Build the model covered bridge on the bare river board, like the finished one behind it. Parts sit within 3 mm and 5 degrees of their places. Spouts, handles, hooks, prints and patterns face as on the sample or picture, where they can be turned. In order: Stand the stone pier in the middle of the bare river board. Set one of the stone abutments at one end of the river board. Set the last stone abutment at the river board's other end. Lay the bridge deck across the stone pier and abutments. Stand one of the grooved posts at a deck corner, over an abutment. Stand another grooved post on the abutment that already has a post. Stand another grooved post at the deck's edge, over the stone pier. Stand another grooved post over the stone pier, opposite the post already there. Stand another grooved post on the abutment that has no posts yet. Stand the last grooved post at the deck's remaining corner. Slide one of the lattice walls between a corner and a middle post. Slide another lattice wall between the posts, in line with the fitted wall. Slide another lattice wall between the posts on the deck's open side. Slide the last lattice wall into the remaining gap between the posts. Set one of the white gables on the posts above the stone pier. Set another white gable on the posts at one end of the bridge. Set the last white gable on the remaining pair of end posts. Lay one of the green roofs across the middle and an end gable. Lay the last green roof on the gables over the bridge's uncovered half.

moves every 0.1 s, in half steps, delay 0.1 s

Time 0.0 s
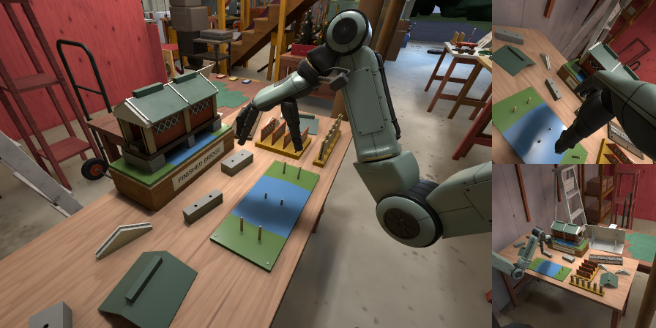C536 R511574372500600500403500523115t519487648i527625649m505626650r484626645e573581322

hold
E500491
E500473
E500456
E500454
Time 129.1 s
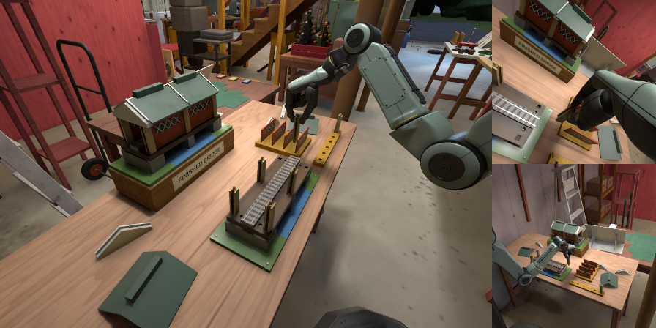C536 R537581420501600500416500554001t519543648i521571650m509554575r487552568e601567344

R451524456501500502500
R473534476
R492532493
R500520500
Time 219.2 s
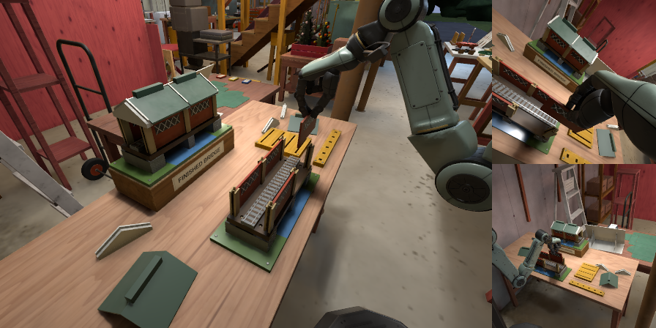C536 R539563393499600506414496551000t520546648i531565649m508564650r487552568e604570334

R485526438
R491538466498498501500
R496536488
R499522498
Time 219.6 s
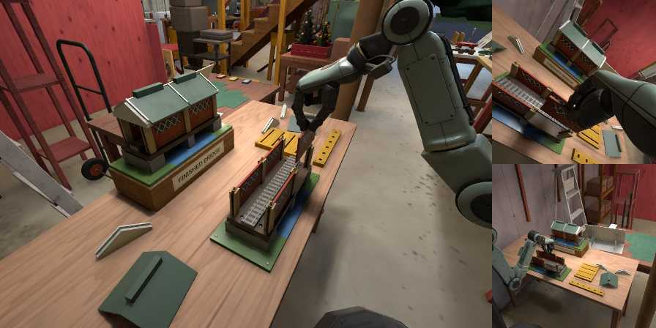C536 R536568382500600507414496551000t520546648i531565649m508564650r487552568e607572325

R500508500
hold
hold
hold
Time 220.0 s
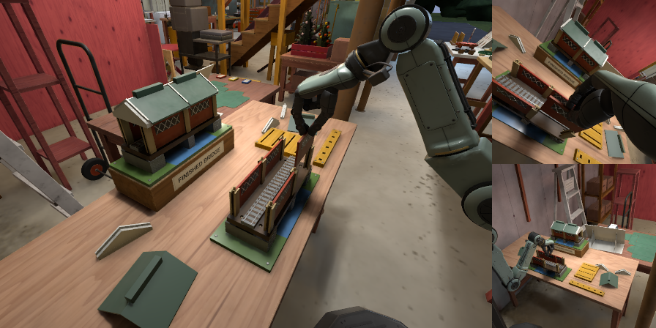C536 R536570382499600506414496551000t520546648i531565649m508564650r487552568e609573323

R503500501499496503500
R503504501499492503500
R503508501
R501510497
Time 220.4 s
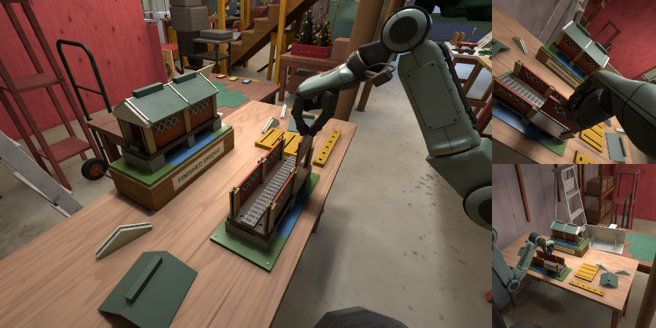C536 R536571382498600506412495548000t520546648i531565649m508564650r487552568e610573323

R498508496t501512496m500492496
R498506496
R500504500496500502500
R502506504496500505500
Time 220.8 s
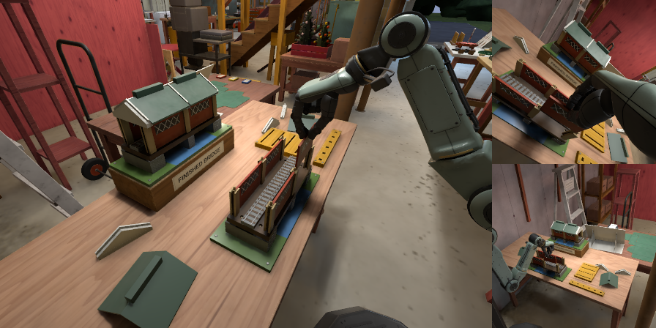C536 R536573382498600505412496547000t520545648i531565649m509564650r487552568e611573322

R503506505496500505500
R504506507493500504500
hold
hold
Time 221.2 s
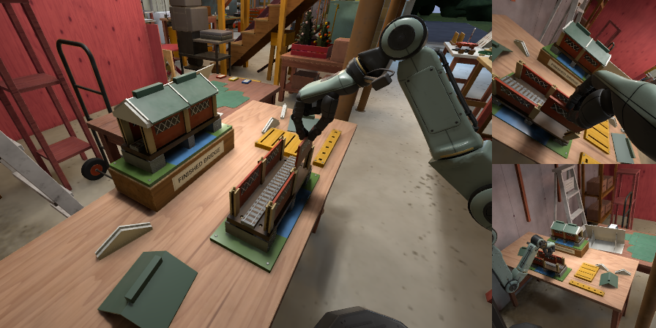C536 R536574383495600501412495548000t520545648i531565649m509564650r487552568e611573322

hold
hold
hold
R502514499
R500530500
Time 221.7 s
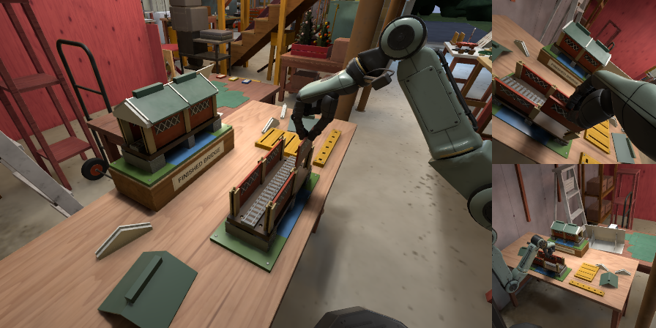C536 R536574383495600501412495548000t520545648i531565649m509564650r487552568e611573322

R500538500
R502540499
R500540500
R500540500
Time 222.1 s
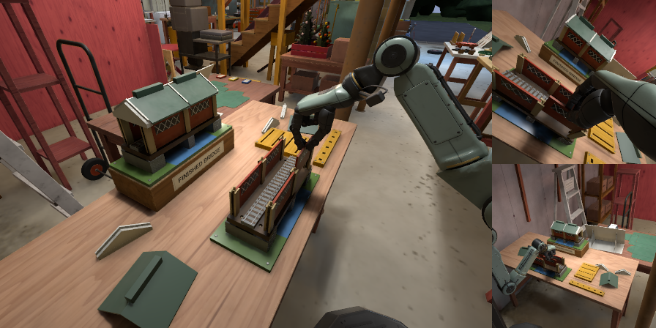C536 R536583383495600501412495548000t520545648i531565649m509564650r487552568e615573318

R500538500
R502536499
R502526499
R500518500
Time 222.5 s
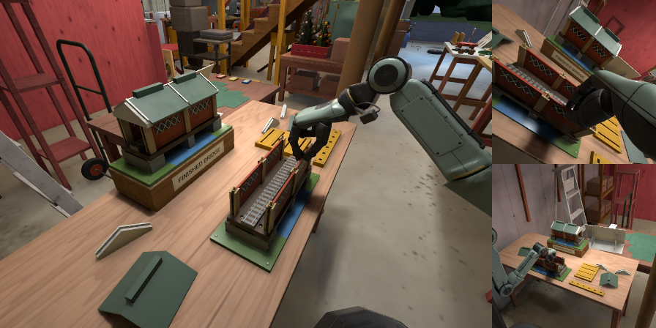C536 R536591383495600501412495548000t520545648i531565649m509564650r487552568e618574314

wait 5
Rt501506498i499498499m499496498
R500500500t501500500i500499500m500499500
Rt500499500i500501500m500501500
R500500500
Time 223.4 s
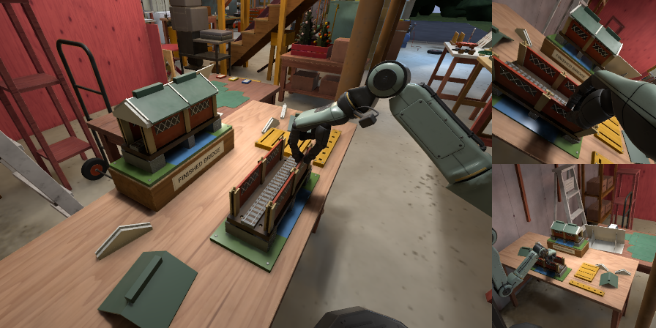C536 R536592383495600501412495548001t520544649i531565649m509564650r487552568e619574313

Rt500500499i500502500m500501500
R500496500t500499500m500502500
R500478500t500495500i500505500m500506500r500500501
R497458499t500498500i500502500m500505500r500499503
